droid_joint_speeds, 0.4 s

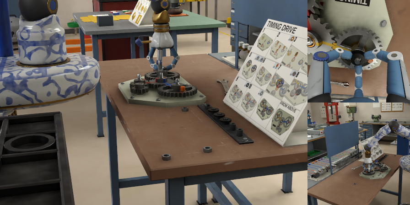R joints -51 53 -27 91 31 44 -57, 494 274 52, 0 0 -100, 39 92 0, 31, tips 0 -26 133, 20 11 133, -19 10 133. Torso joints 579. Base. Camera 71 -1472 452, 21 94 -28, 97 -22 -3

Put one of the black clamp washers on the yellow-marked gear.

[-0.03, -0.14, -0.05, 0.03, -0.07, 0.11, 0.05, 0.72, 0.000, -0.014, 0.001, 0.012, 0.009, 0.001, -0.014, 0.010, 0.001, 0.000, 0.000, 0.000, 0.000]
